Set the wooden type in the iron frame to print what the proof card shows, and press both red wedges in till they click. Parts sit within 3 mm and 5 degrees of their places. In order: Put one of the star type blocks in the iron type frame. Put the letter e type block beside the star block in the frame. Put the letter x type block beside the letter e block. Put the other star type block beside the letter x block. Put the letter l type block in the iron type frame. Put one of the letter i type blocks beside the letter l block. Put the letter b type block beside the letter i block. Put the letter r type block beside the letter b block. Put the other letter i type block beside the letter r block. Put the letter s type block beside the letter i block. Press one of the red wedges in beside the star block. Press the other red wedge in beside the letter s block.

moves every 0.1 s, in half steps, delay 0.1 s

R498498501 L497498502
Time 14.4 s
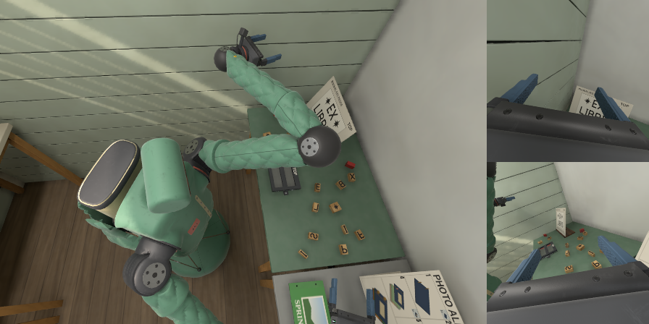C563 R596712242525507596596511474110e501803175 L534655459586507550549510414110e553636329

R498496501e494488482
Re478470449
R496496501e469452428
Re466446426
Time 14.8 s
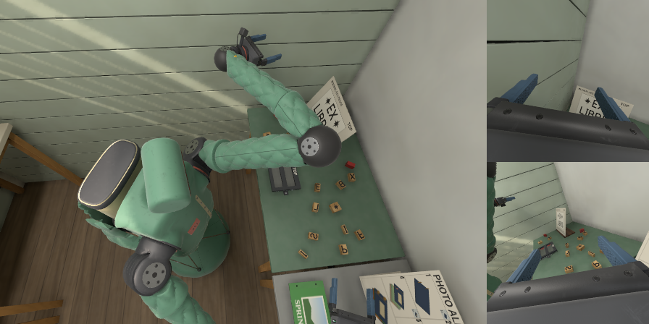C563 R596712243525507596596511474110e499800170 L534655459586507550549510414110e553636329

Re469446434
Re470440435
Re473438440
Re475438446
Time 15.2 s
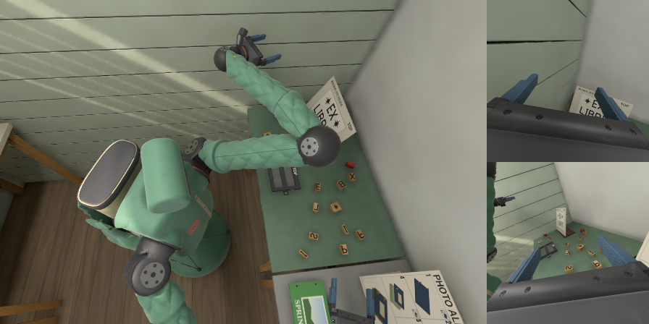C563 R596712243525507596596511474110e491788155 L534655459586507550549510414110e553636329

Re477438452
Re478438457
Re480438460
Re485440466
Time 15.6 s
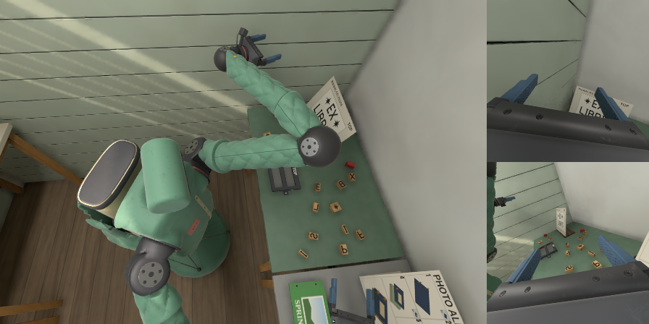C563 R596712242525507596596511474110e485774143 L534655458586507550549510414110e553636329

Re484438467
Re486436471
Re487440475
Re490442480
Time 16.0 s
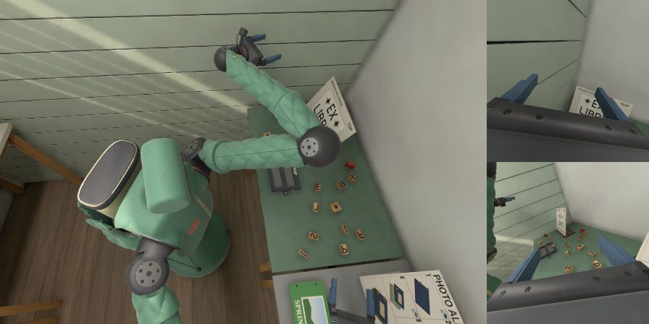C563 R596712242525507597596511474110e481761136 L534655458586507550549510414110e553636329

Re493444483
Re494444485
Re492446486
Re493442488
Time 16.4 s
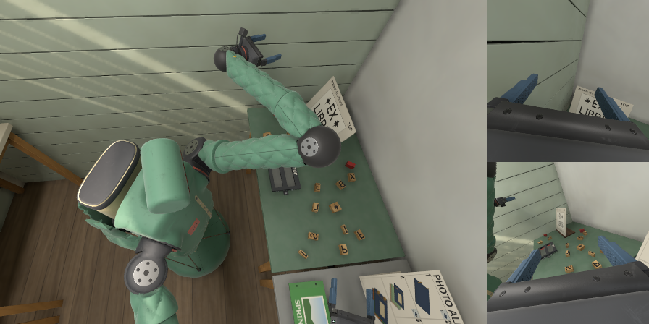C563 R596712242525507597596511474110e477745130 L534655458586507550549510414110e553636329

Re496444491
Re497444492
R500496503e499446496
Re500450497
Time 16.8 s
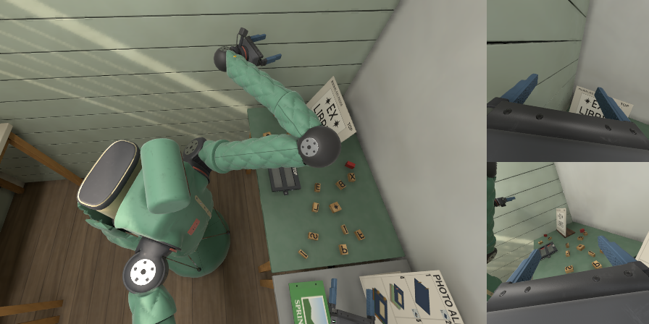C563 R596712242525507597596511474110e475735128 L534655458586507550549510414110e553636329

hold
hold
hold
hold
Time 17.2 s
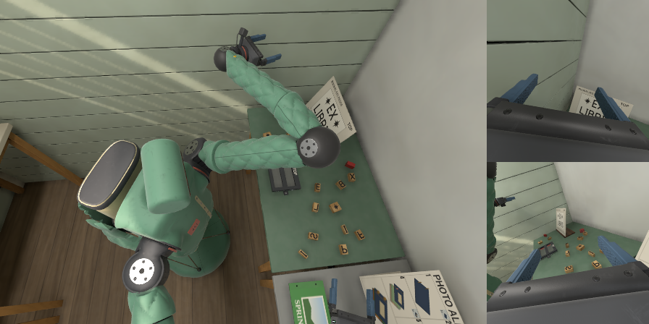C563 R596712242525507597596511474110e474728127 L534655458586507550549510414110e553637329

hold
L498500504
B499496503
B497488510
B494477519
